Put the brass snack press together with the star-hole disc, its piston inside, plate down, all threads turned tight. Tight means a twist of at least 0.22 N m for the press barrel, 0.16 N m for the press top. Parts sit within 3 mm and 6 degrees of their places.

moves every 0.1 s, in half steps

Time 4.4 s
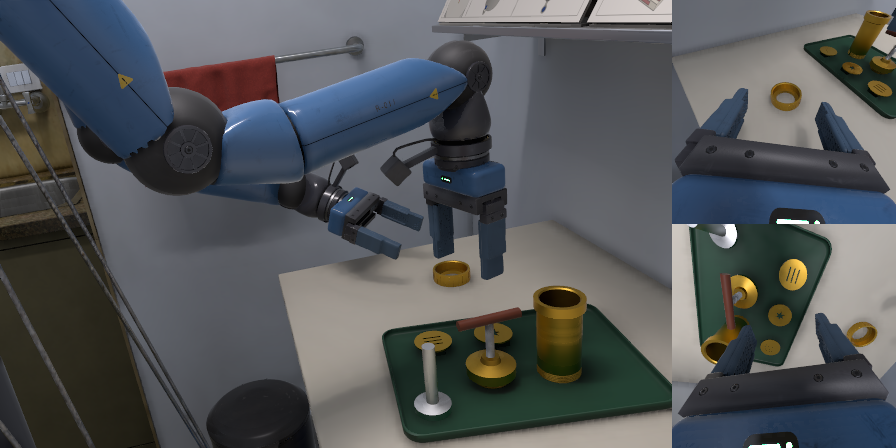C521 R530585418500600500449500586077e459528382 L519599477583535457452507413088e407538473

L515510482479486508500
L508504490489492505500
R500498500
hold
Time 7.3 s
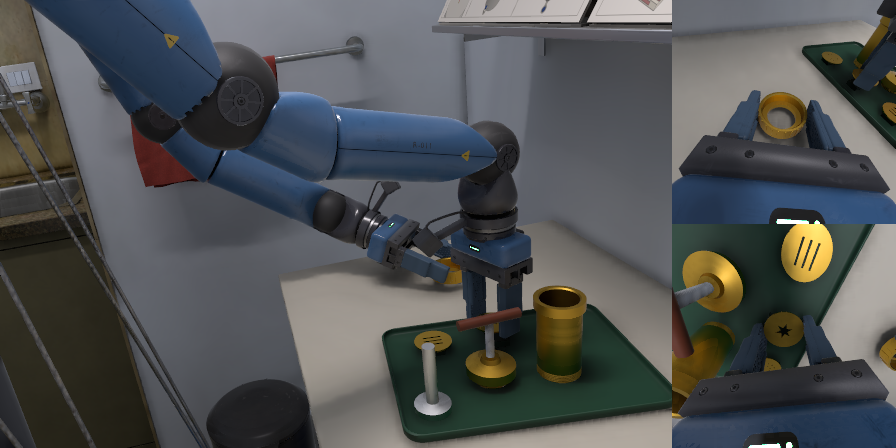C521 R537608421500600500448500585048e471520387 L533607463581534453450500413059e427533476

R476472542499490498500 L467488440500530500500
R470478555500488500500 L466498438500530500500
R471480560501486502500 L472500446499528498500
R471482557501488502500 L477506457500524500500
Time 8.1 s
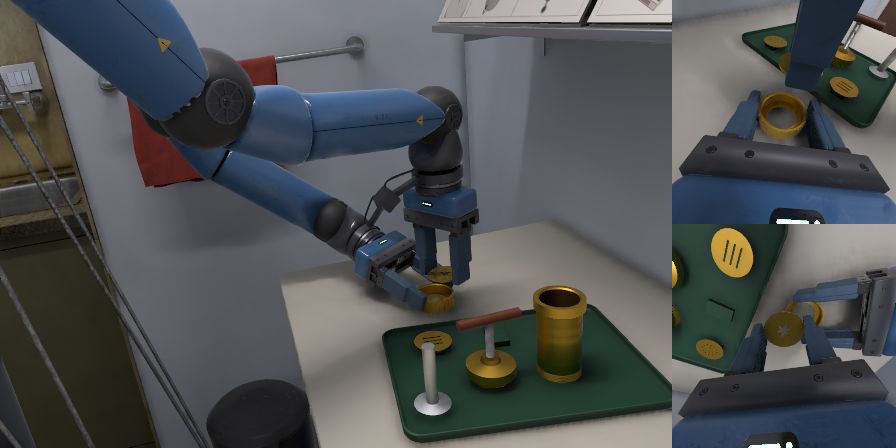C521 R526599443501600499433501575048e464521396 L524610447565534432428501431059e432532476

R484488533500494500500 L500504500
R485490528500494500500
R488492521500494500500
R494496512
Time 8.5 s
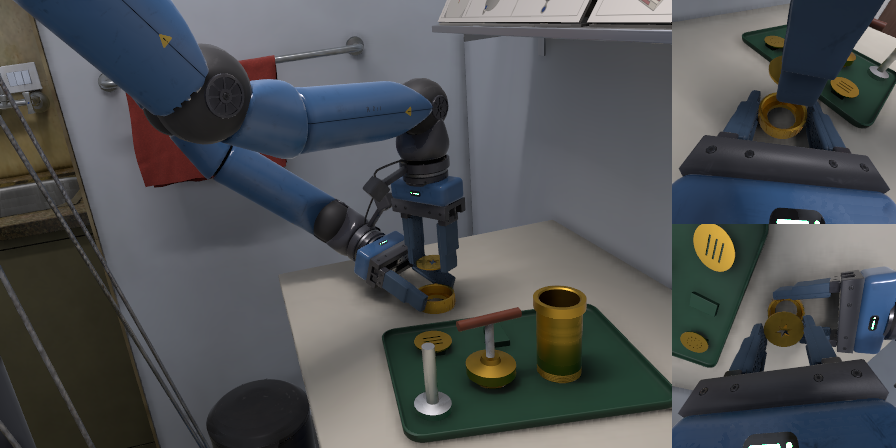C521 R523597448501600499430501572048e463520398 L524610447565534432428500431059e433531476

hold
hold
R500518500503500500500
R501538502
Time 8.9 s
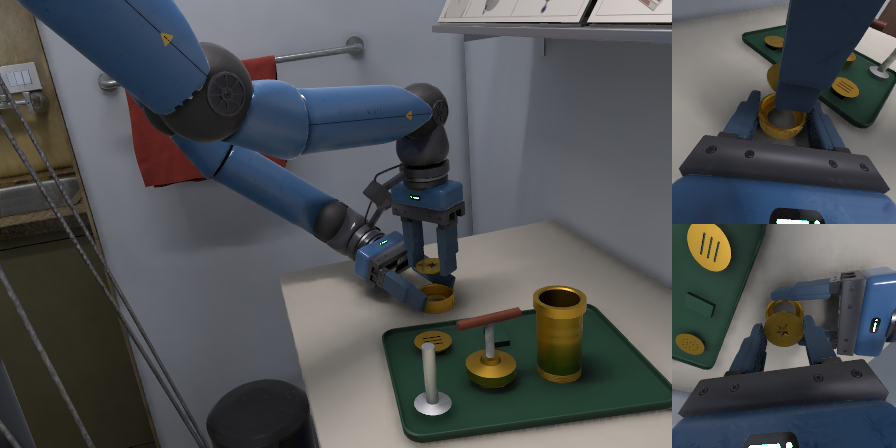C521 R523600448500600500430500572048e463520399 L524610447565534432428500431059e433531476

R501544502501500502500
R501540502
R501530502
R500522500500500500512
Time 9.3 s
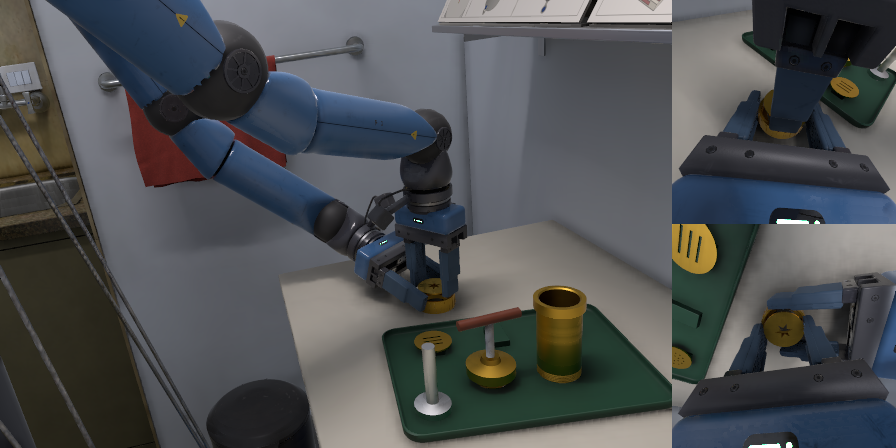C521 R523608449500600501430499572048e467515402 L524610447565534432428500431059e433531476

R500510500
hold
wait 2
R500500500
hold
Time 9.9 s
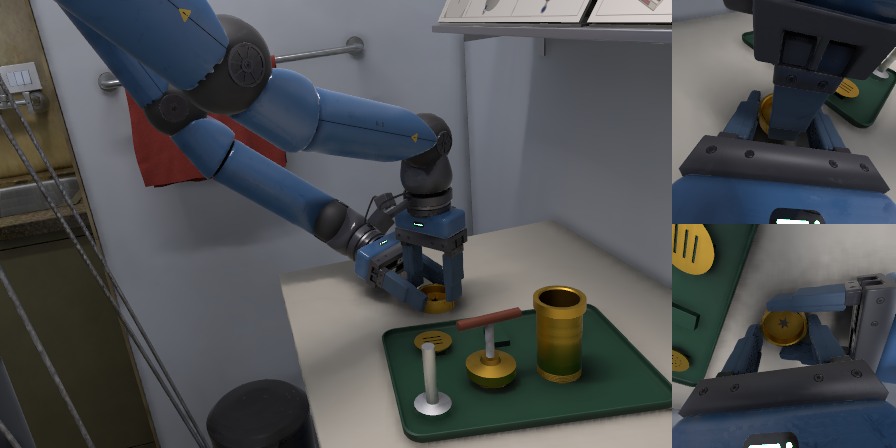C521 R523609449500600500430499572060e468514403 L524610447565534432428500431059e433531476

hold
R502470499500494500500
R505440489499484498503
R516436464499466498500
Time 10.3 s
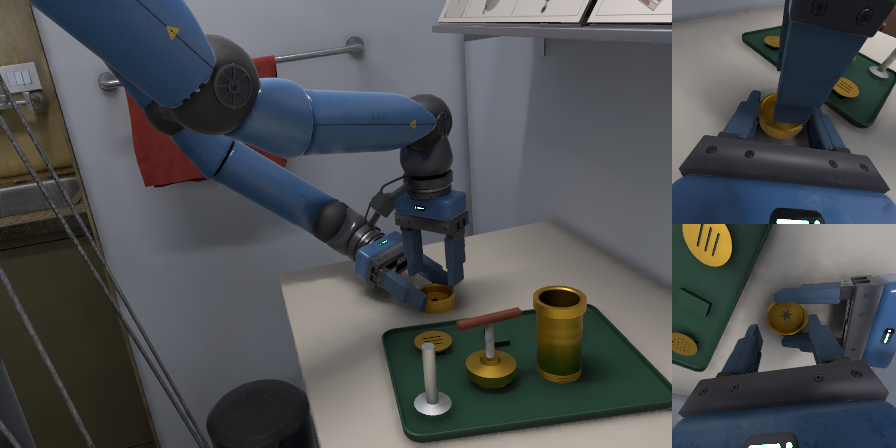C521 R524601447500600500424500565060e465518400 L524610447565534432428500431059e433531476

R528446439500448500507
R536454426500442500500
R538458422498440501505
R539460424498440501500
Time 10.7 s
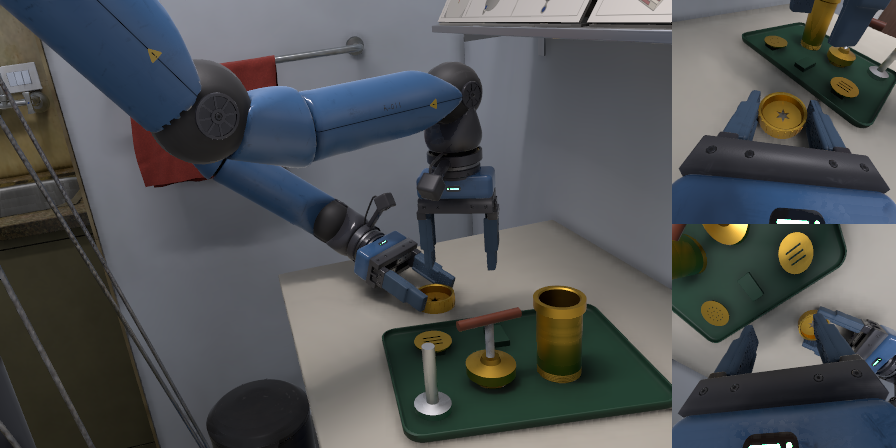C521 R532591431500600500404500527072e464523390 L524610447565534432428500431059e433531476

R538460425500440500504
R538468425500440500500
R538478425498440501500
R539488426499442498500
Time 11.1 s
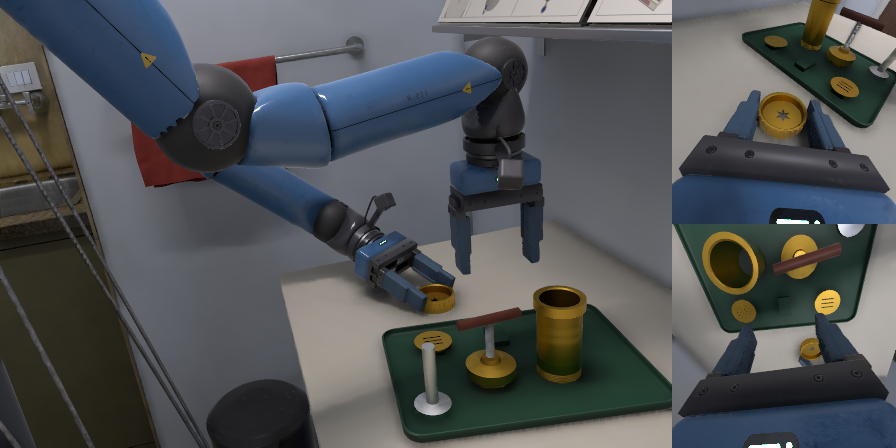C521 R540584415500600500402500482076e466524384 L524610447565534432428500431059e433531476

R537496430499444498500
R530502438500452500500
R526502447500458500500
R522502458499466498500
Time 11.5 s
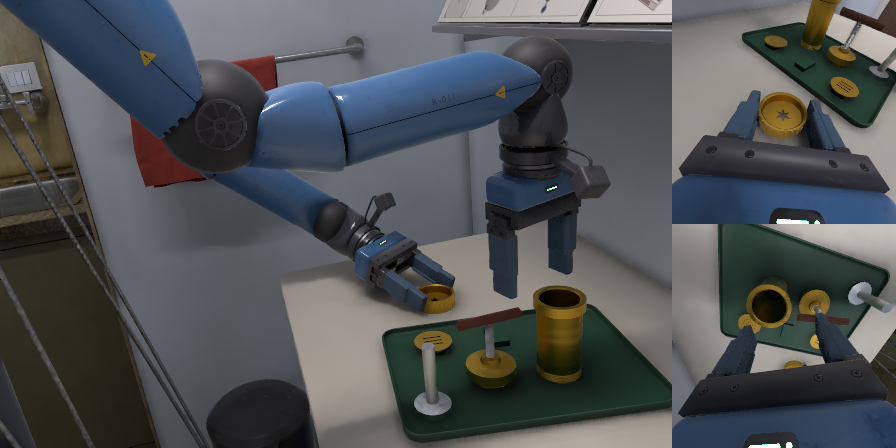C521 R546585401500600501414500449076e470523378 L524610447565534432428500431059e433531476

R517500469499474498500
R510500483498486501500
R504500495
hold
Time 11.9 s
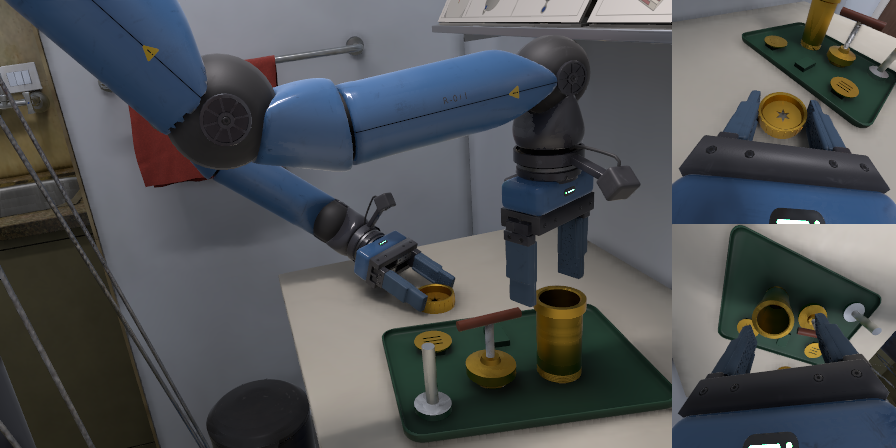C521 R548585398500600500419500441076e471522377 L524610447565534432428500431059e433531476

hold
R513514505
R526532506500500497500
R521542505
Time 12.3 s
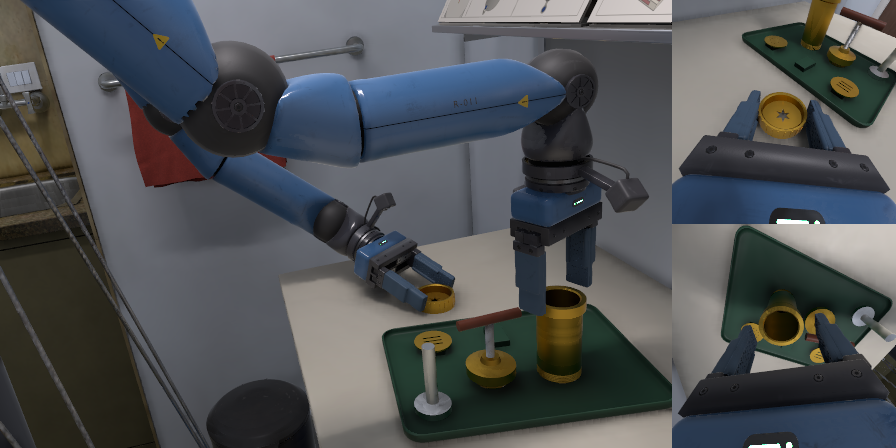C521 R552590399501600500419501441076e474520378 L524610447565534432428500431059e433531476

R507546503
R501538502500500500500
R500528500
R500516500
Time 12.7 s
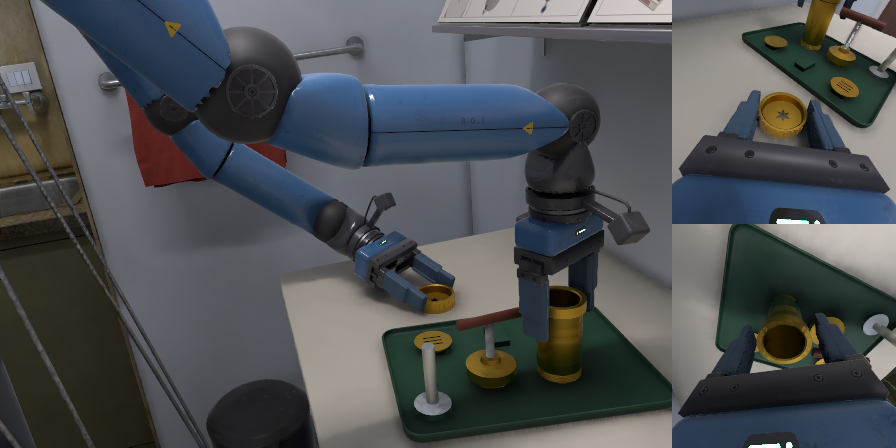C521 R552597399500600500419500441076e477517379 L524610447565534432428500431059e433531476

R500506500
hold
hold
R500500500500500500470
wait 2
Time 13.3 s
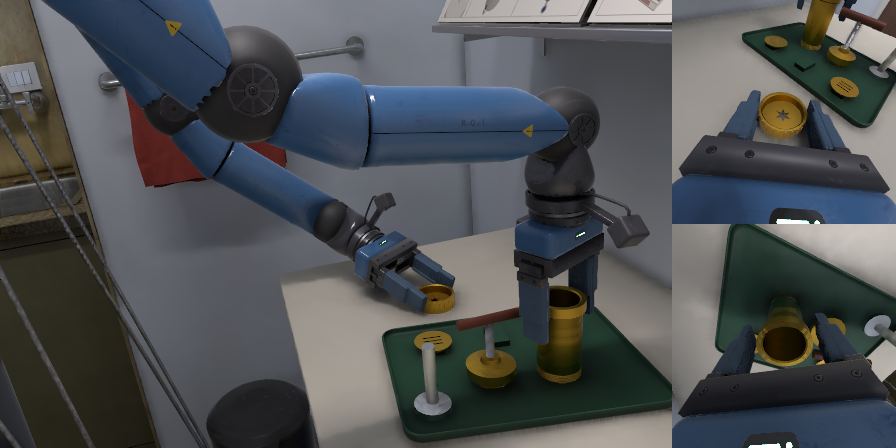C521 R552598399501600500419501441075e477517379 L524610447565534432428500431059e433531476

hold
hold
hold
R500494500
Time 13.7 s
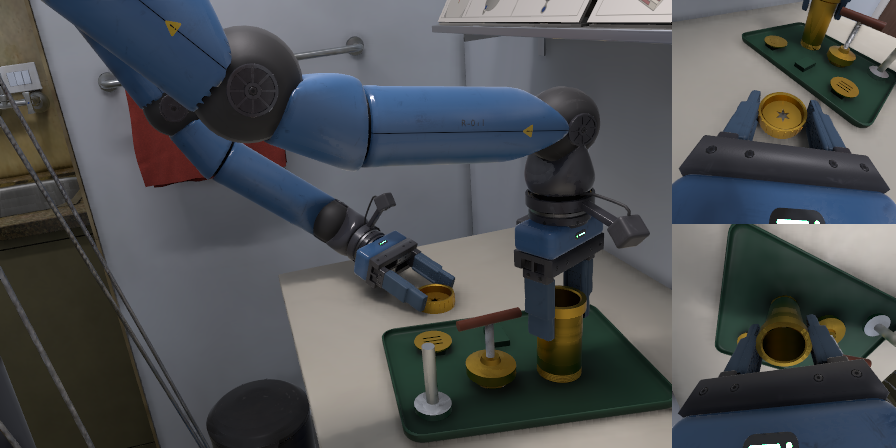C521 R552598399501600500419501441056e477517379 L524610447565534432428500431059e433531476

R501472504500494500500
R502452513500484500500
R504458541501468502500
R506476567501456502500
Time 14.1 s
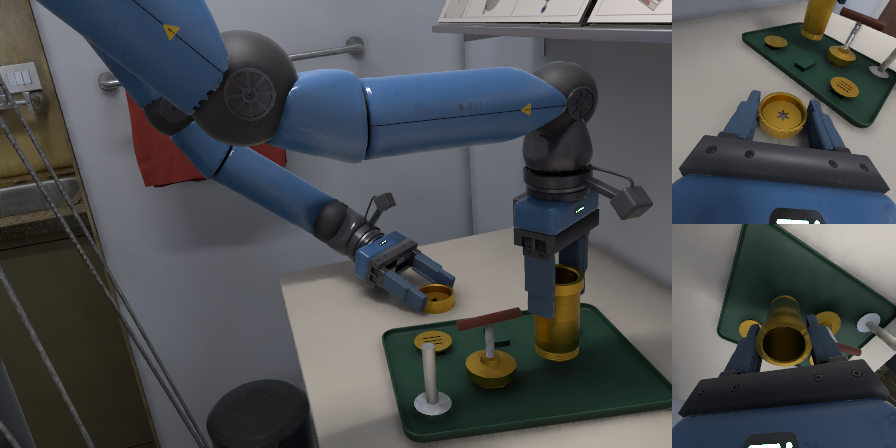C521 R552591403500600501427500431056e477517380 L524610447565534432428500431059e433531476

R504488578500450500500
R496494578499448498500
R483494573500448500500
R470494568500448500500
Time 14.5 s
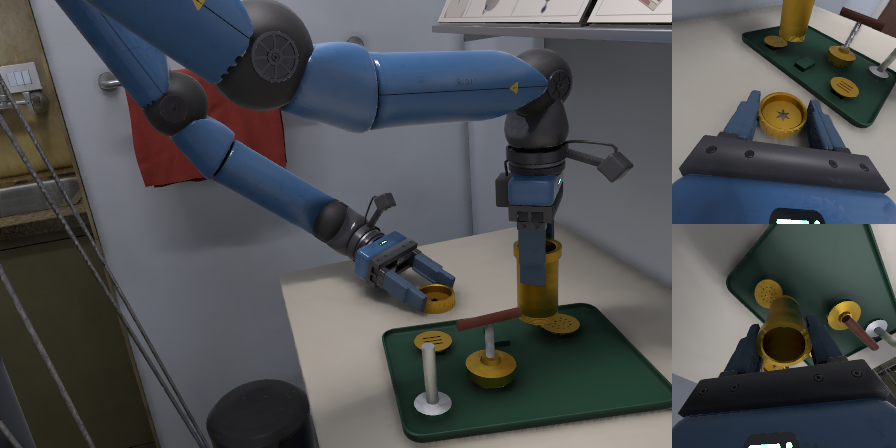C521 R551590420500600500459500409056e480512389 L524610447565534432428500431059e433531476

R456494563500448500500
R445496558500450500500
R439496555500450500500
R439496555500448500500
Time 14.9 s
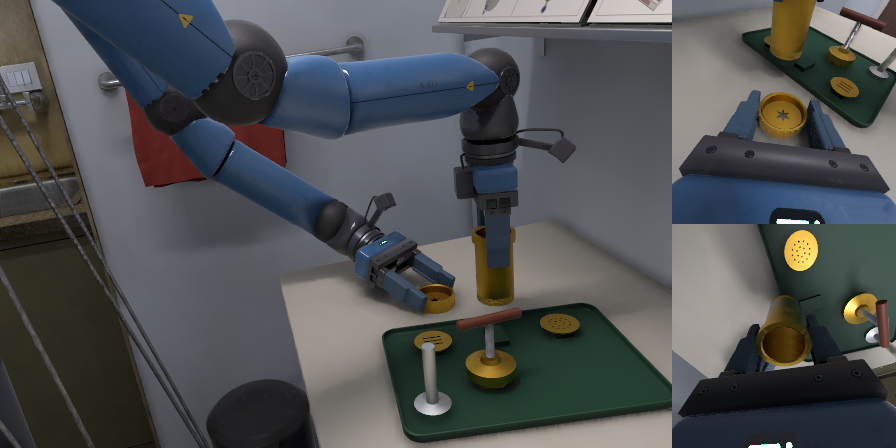C521 R540589433500600499498499400056e472516394 L524610447565534432428500431059e433531476

R442496553501450502500
R446496548501454502500
R452496543500460500500
R458498537500466500500
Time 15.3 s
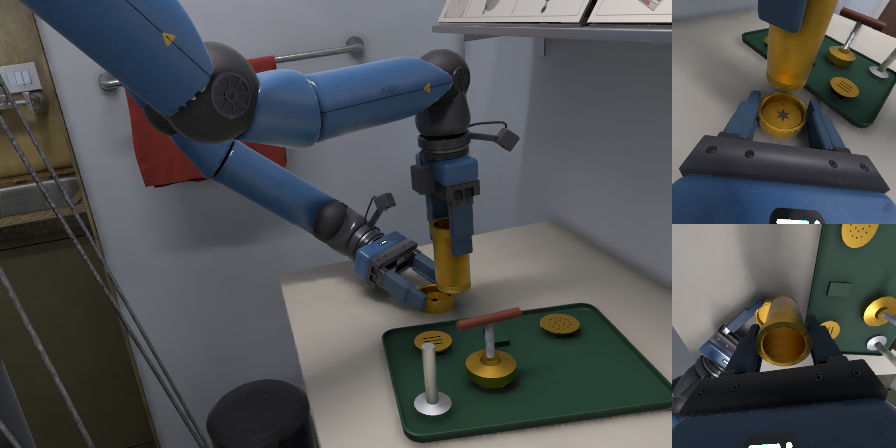C521 R528589444500600500533500406056e465520397 L524610447565534432428500431059e433531476

R470502526501474502500
R480506517501482502500
R490504510500490500500
hold
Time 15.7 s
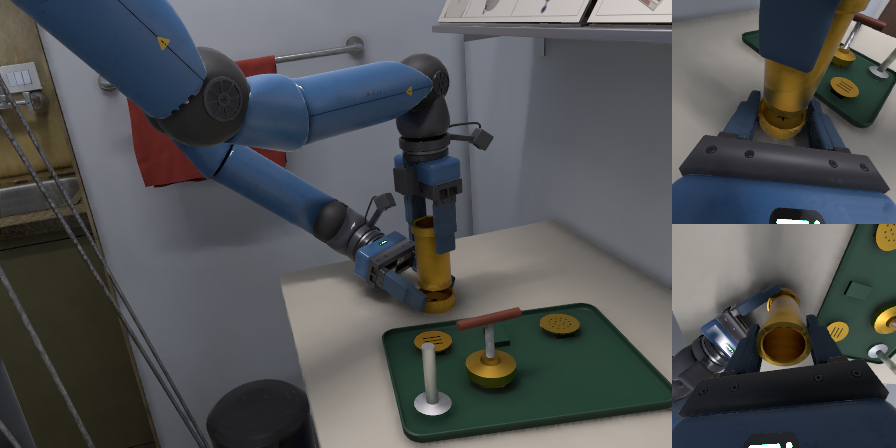C521 R523590449500600500547500412056e462521398 L524610447565534432428500431059e433531476

hold
hold
R500504500
R499510498502502499500
R499512498
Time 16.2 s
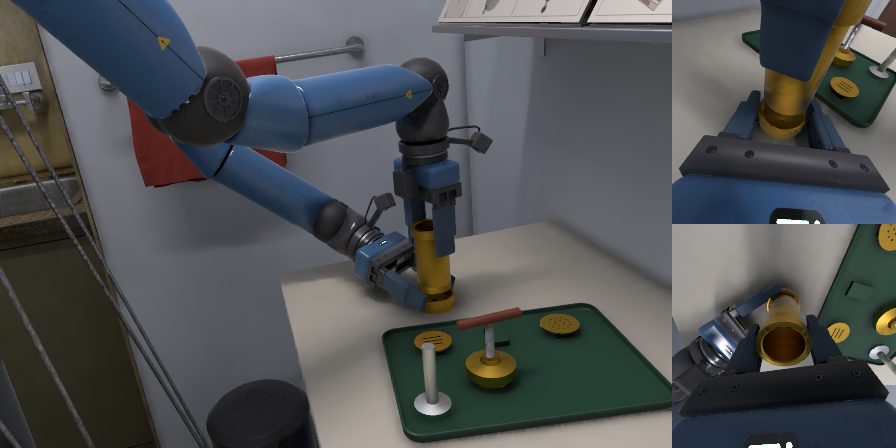C521 R523591449500600500546500411056e462521398 L524610447565534432428500431059e433531476

R500510500
R501510502
R500510500
R500508500
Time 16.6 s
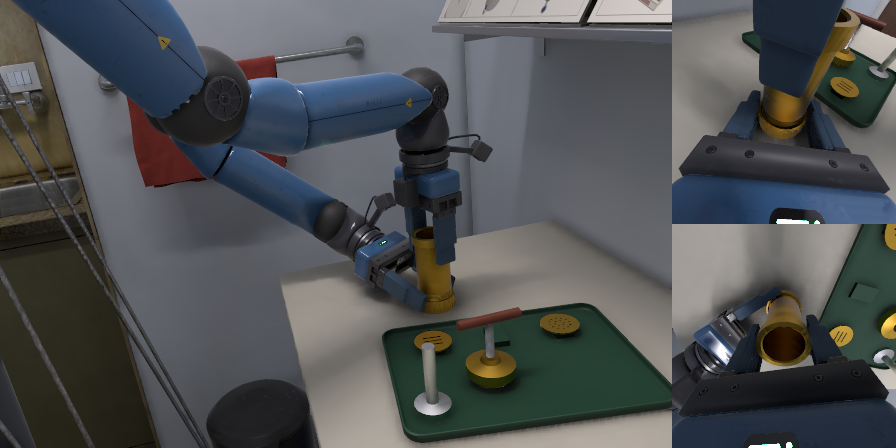C521 R523594449500600501546500411056e462520398 L524610447565534432428500431059e433531476

R500506500
R502504499
R502504499
hold
hold
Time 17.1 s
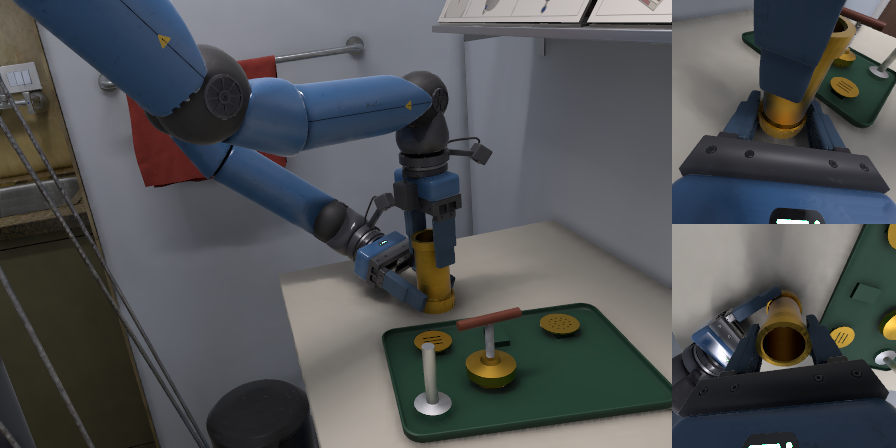C521 R523595449500600501546500411056e463520398 L524610447565534432428500431059e433531476

R502502499500546500500
R502502499500592500500
R502500499500608500500
R502500499500612500500
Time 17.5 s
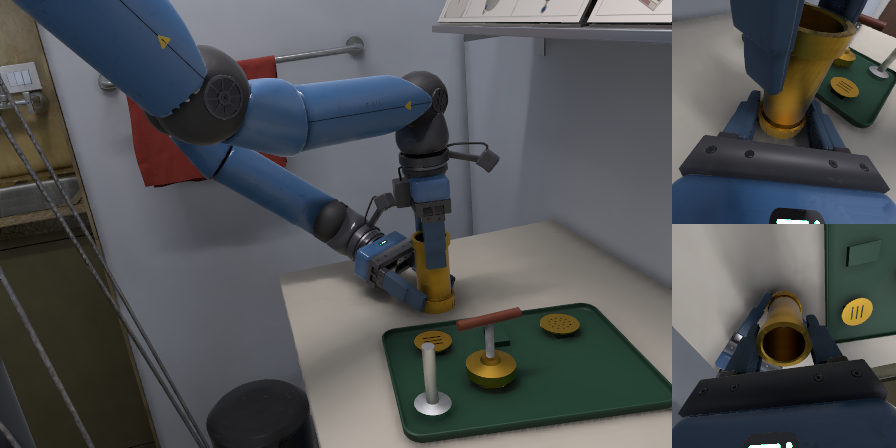C521 R523595449500600500494500400056e463520398 L524610447565534432428500431059e433531476

R502500499500612500500
R502500499500610500500
R502500499500612500500
R502500499501612502500
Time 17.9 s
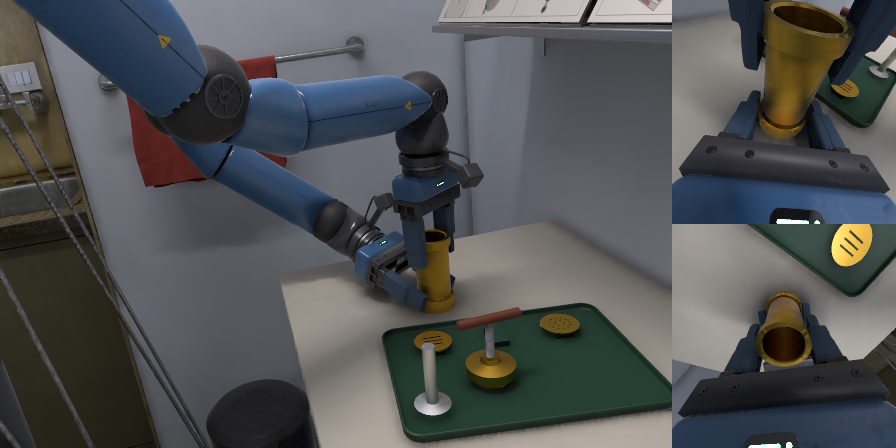C521 R523595449500600500421500438056e463520398 L524610447565534432428500431059e433531476

R502500499501610502500
R500500500500610500500
R500500500500612500500
R500500500502612499500
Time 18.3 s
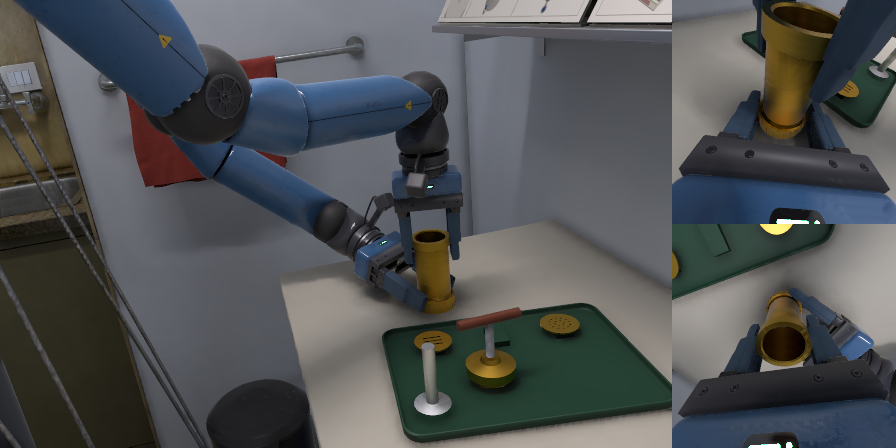C521 R523595449500600500402500517056e463520399 L524610447565534432428500431059e433531476

R502500499502610499500
R502500499502610499500
R502500499500610500500
R500500500500610500500
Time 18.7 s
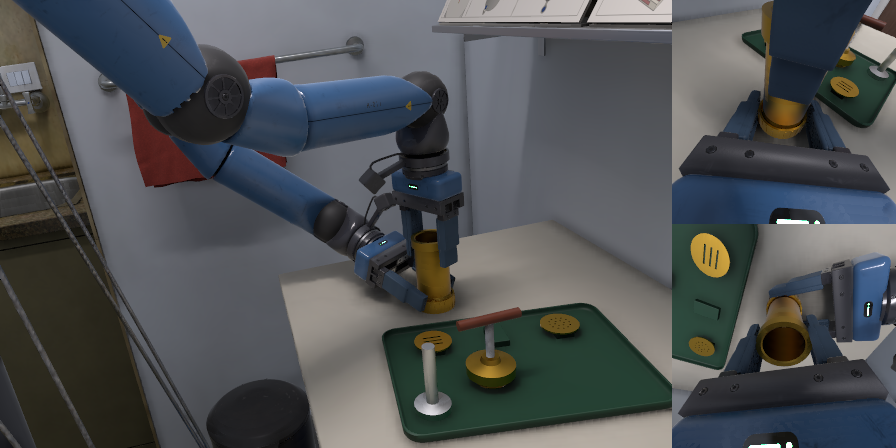C521 R523595449500600500447500585056e463520399 L524610447565534432428500431059e433531476

R500500500502610499500
R500500500502610499500
R502500499502610499500
R502500499502610499500
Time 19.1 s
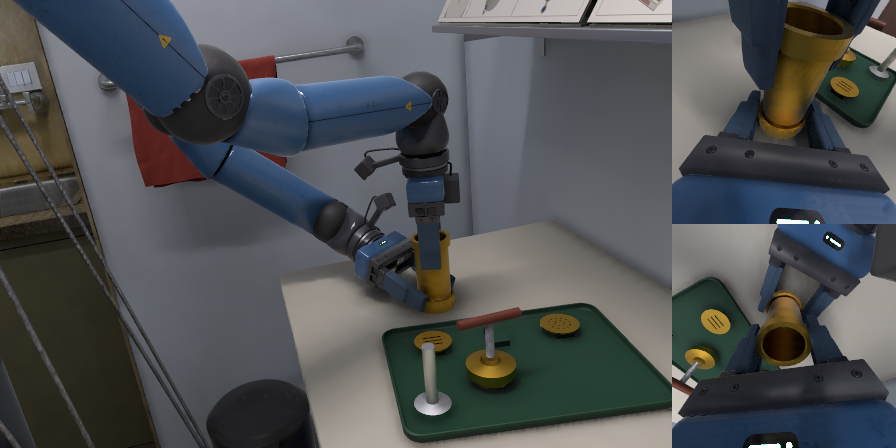C521 R523595449500600500528500596056e463520398 L524610447565534432428501431059e433531476

R500500500502610499500
R500500500500610500500
R500500500500610500500
R502500499502610499500
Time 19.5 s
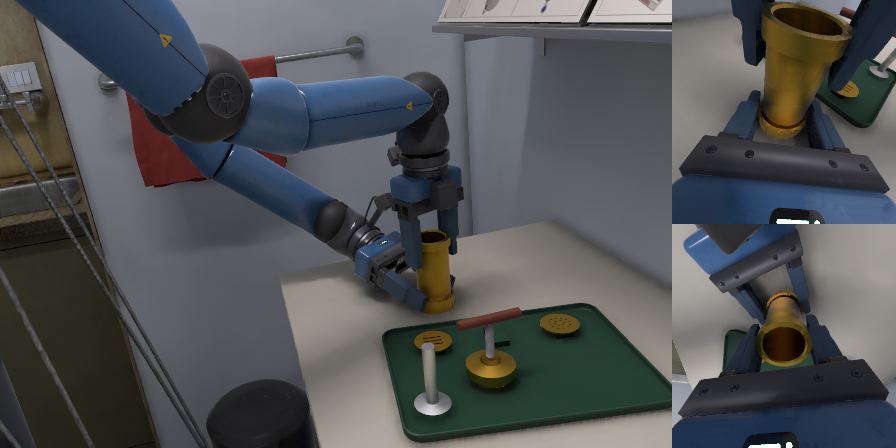C521 R523596449500600500590500544056e463520399 L524610447565534432428500431059e433531476

R502500499502610499500
R502500499502610499500
R502500499500610500500
R502502499500602500511
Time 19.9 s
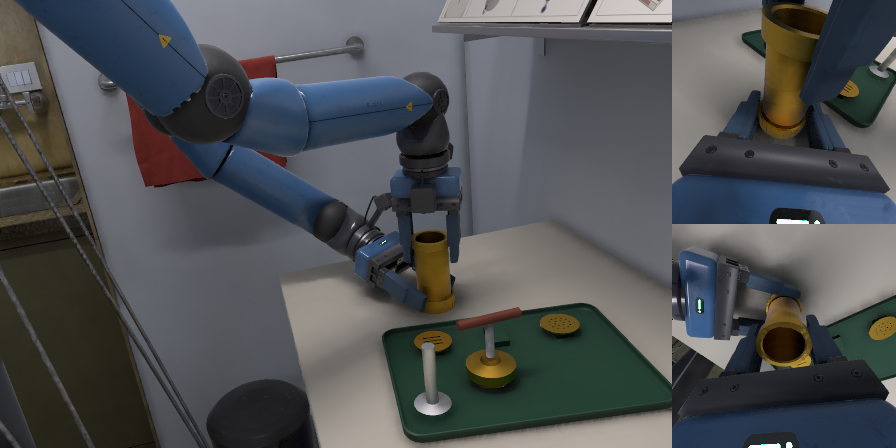C521 R523596449500600500593500463056e463520398 L524610447565534432428501431059e433531476

R502502499500564500500
hold
hold
R500502500
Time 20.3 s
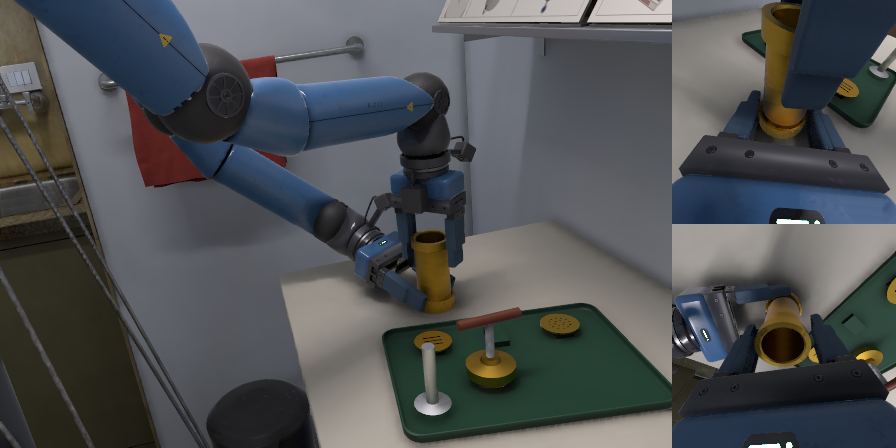C521 R523596449500600500579500438067e463520398 L524610447565534432428500431059e433531476

R498500501500500500500
hold
R500500500
hold
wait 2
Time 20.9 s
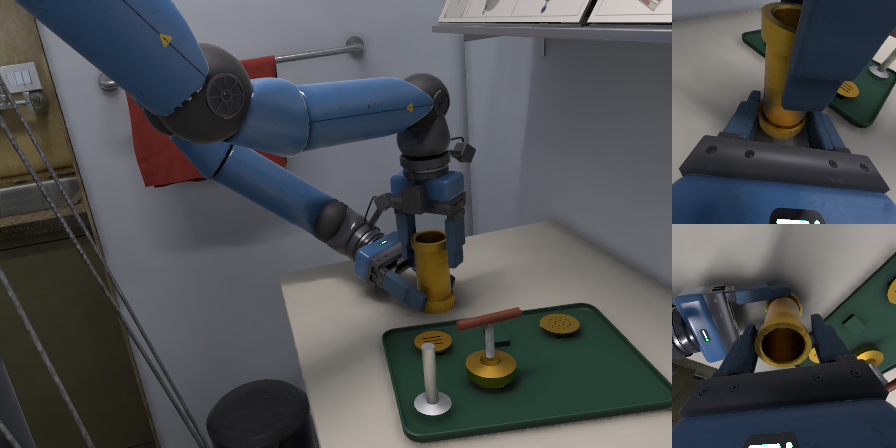C521 R523596449500600500579500438067e463520398 L524610447565534432428500431059e433531476

R500498500499454498500
R500500500500408497500
R500500500500392500500
R500500500500390500500
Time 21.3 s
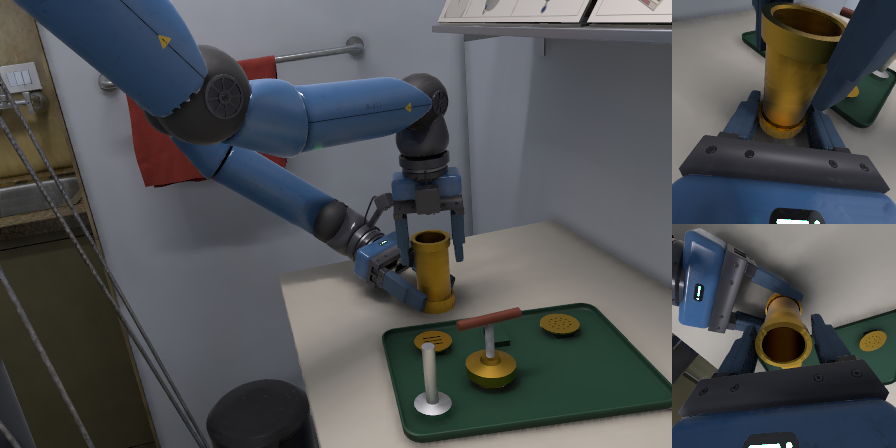C521 R523596449500600500600500499067e463520398 L524610447565534432428500431059e433531476

R500500500500390500500
R500500500500390500500
R500500500500390500500
R500500500500390500500
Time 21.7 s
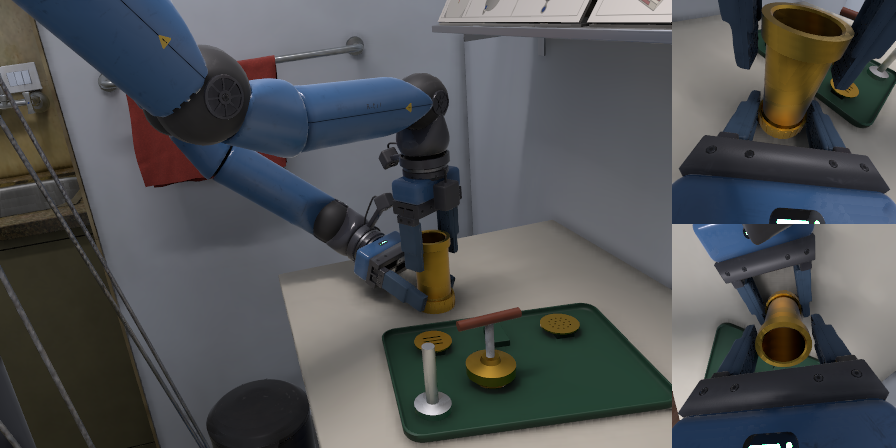C521 R523596449500600501568499574067e463520398 L524610447565534432428500431059e433531476

R500500500500390500500
R500500500499390498500
R500500500499390498500
R500500500500390500500
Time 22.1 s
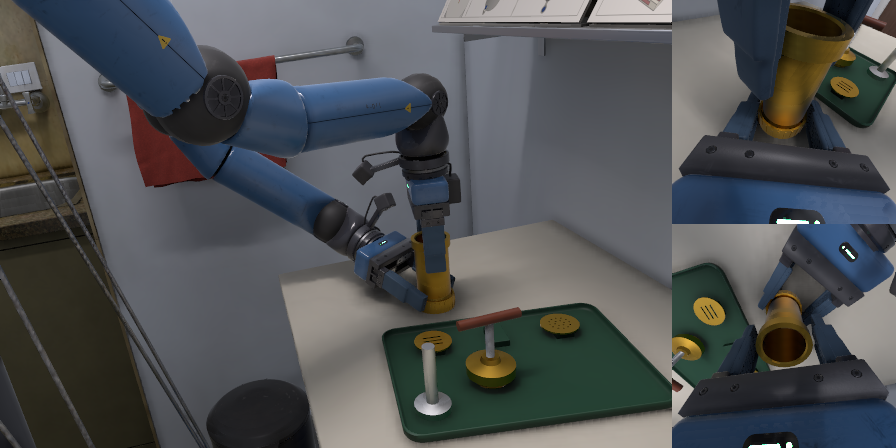C521 R523596449501600501491499600067e463520398 L524610447565534432428500431059e433531476

R500498500500390500500
R500498500500390500500
R500500500499390498500
R500500500499390498500
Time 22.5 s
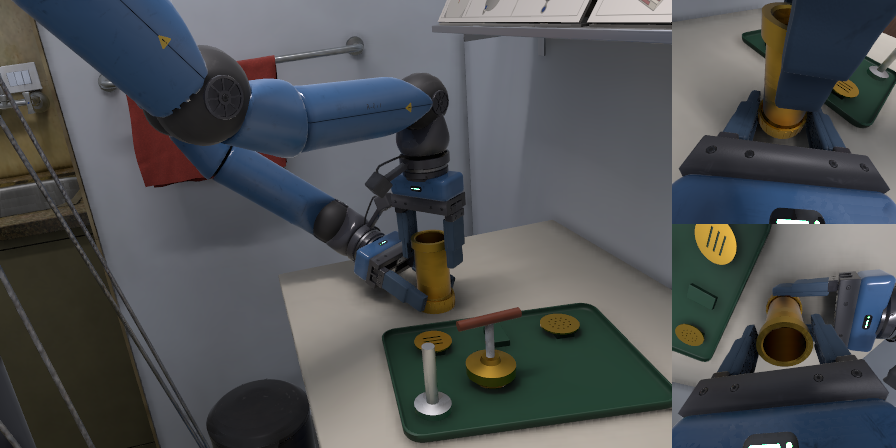C521 R523596449501600501420500560067e463520398 L524610447565534432428500431059e433531476

R499500498498390501500
R500500500498390501500
R500500500500390500500
R500500500502390499500
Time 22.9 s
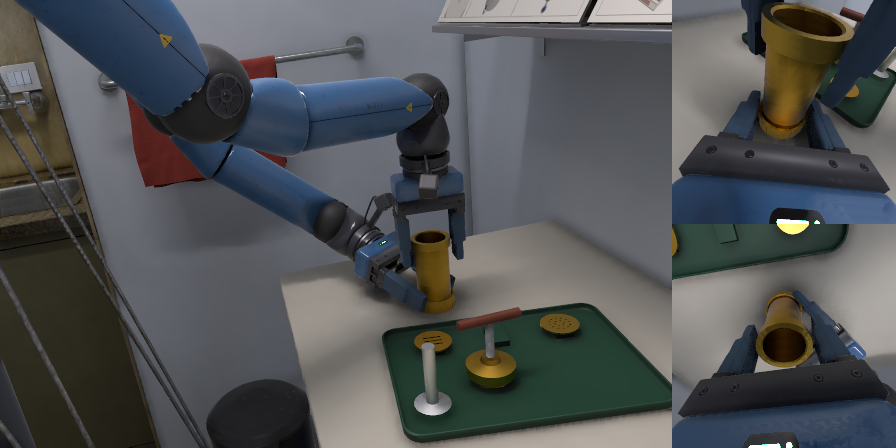C521 R523596449500600500402500480067e463520398 L524610447565534432428500431059e433531476

R500500500500390500500
R500500500499390498500
R500498500499390498500
R500500500500390500500
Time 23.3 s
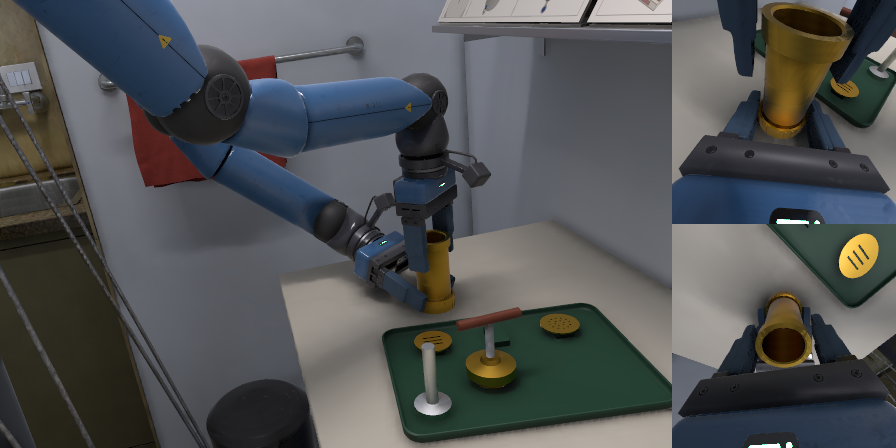C521 R523596449500600500449500414067e463520398 L524610447565534432428500431059e433531476

R500500500500390500500
R502500499500390500500
R500500500500390500500
R500500500500398500500
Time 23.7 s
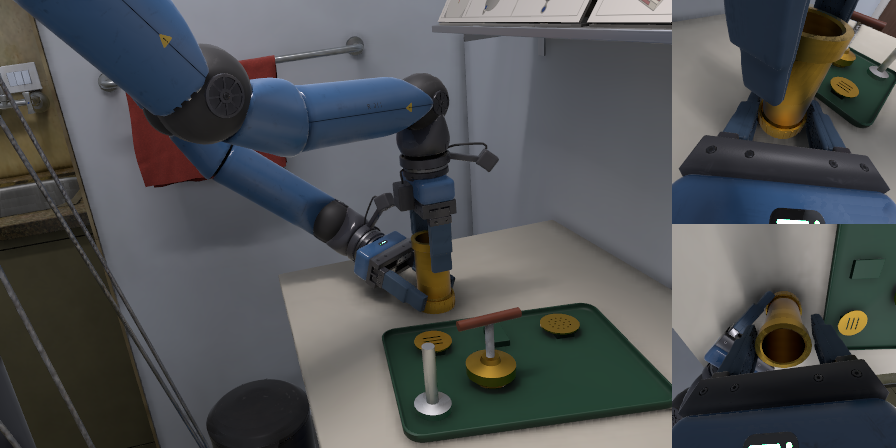C521 R523596449500600500529500404067e463520398 L524610447565534432428500431059e433531476

R500500500500436500500
hold
hold
R500498500500500500479
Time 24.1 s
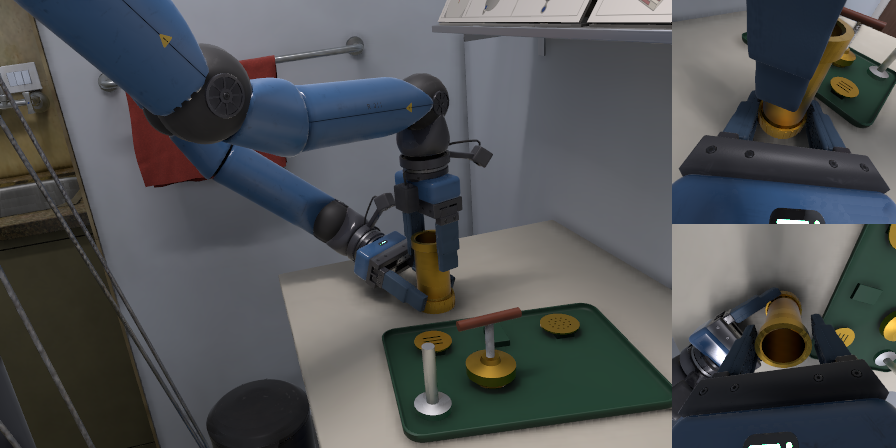C521 R523596449500600500546500411067e463520398 L524610447565534432428500431059e433531476

hold
hold
hold
hold
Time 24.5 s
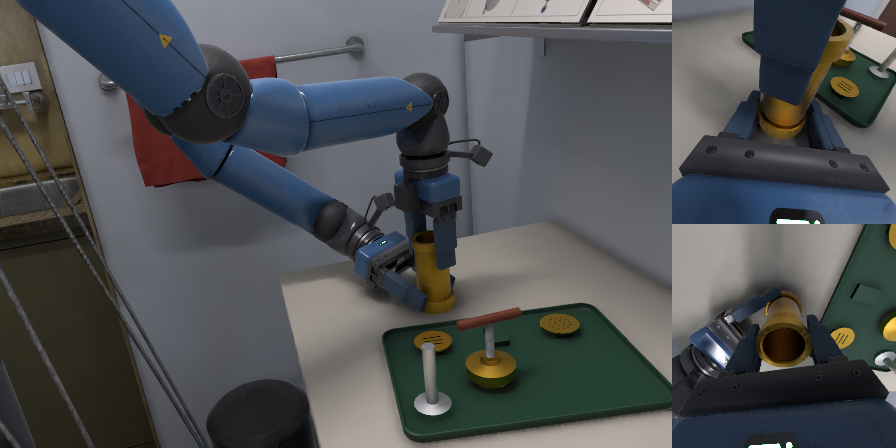C521 R523596449500600500547500412056e463520398 L524610447565534432428500431059e433531476

hold
hold
hold
R502500499500546500500
R502500499500594500500
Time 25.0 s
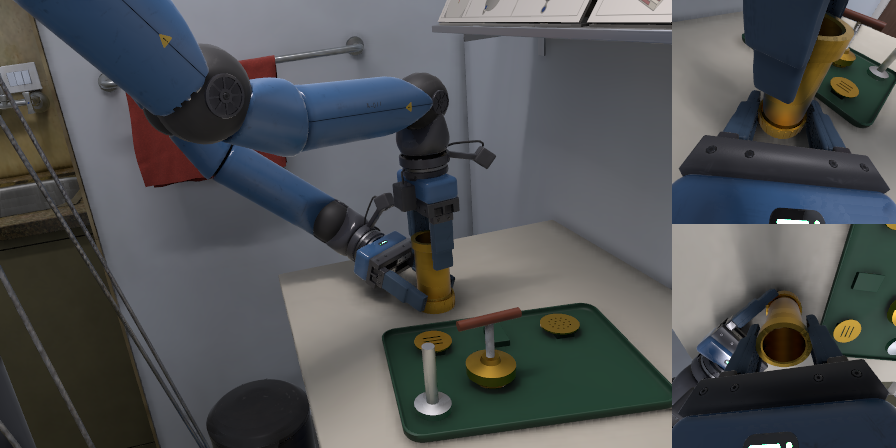C521 R523596449500600500524500403056e463520399 L524610447565534432428500431059e433531476

R502500499500610500500
R500500500500610500500
R500500500500610500500
R500500500500610500500
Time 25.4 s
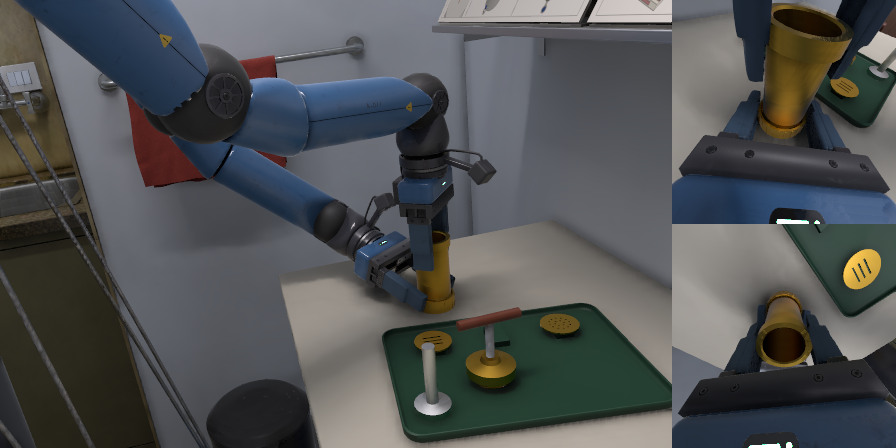C521 R523596449500600500444500417056e463520399 L524610447565534432428500431059e433531476

R500500500500610500500
R502500499502610499500
R502500499502610499500
R502500499500610500500
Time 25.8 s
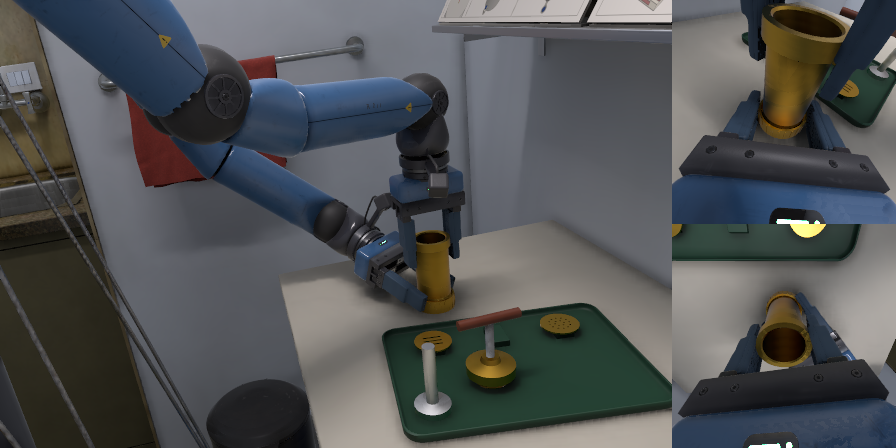C521 R523596449500600500401500486056e463520398 L524610447565534432428501431059e433531476

R502500499500610500500
R500500500500610500500
R500500500500610500500
R502500499502610499500
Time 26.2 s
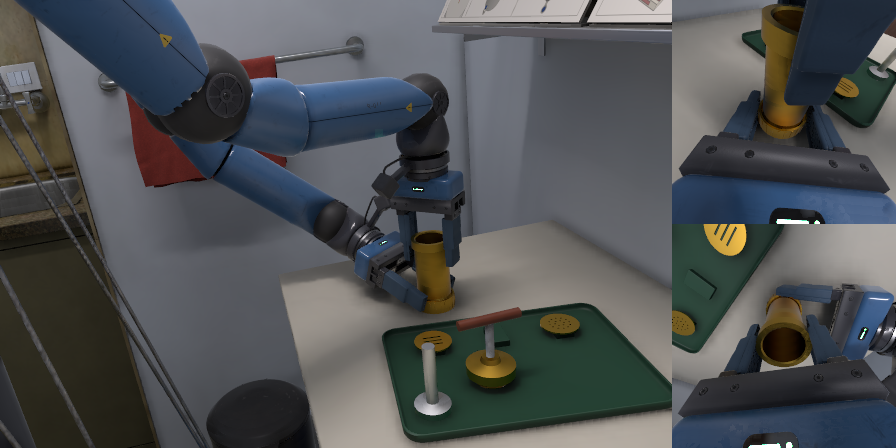C521 R523596449500600500423500564056e463520399 L524610447565534432428500431059e433531476

R502500499502610499500
R502500499500610500500
R502500499500610500500
R502500499500610500500
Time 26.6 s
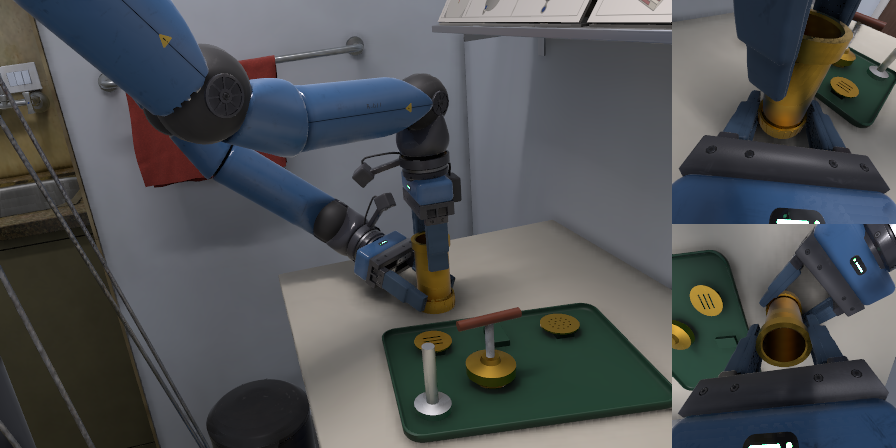C521 R523596449500600500497500600056e463520398 L524610447565534432428500431059e433531476

R502500499500610500500
R502500499500610500500
R502500499500610500500
R502500499500610500500
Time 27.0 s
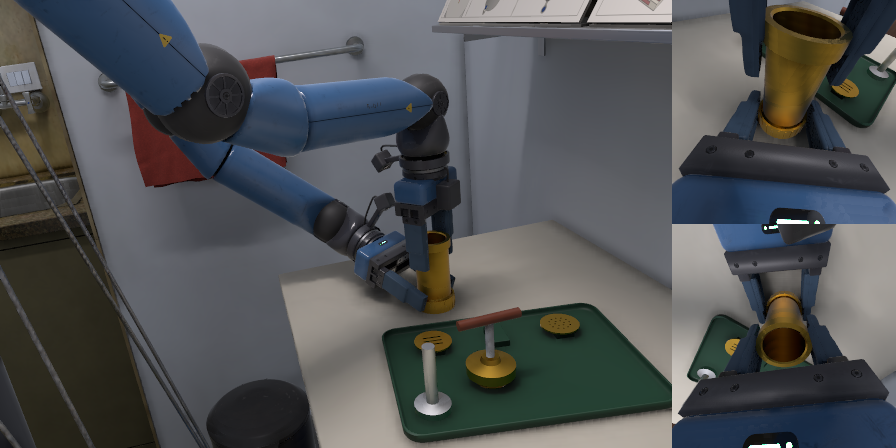C521 R523596449500600500572500570056e463520399 L524610447565534432428500431059e433531476

R502500499500610500500
R502500499500610500500
R502500499500610500500
R502500499500610500500
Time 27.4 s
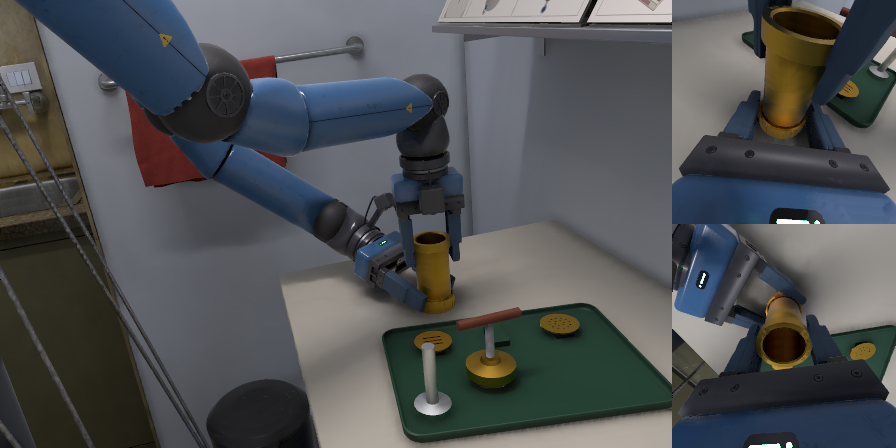C521 R523596449500600500600500493056e463520399 L524610447565534432428500431059e433531476

R502500499500610500500
R502500499500602500511
R502500499500564500500
hold
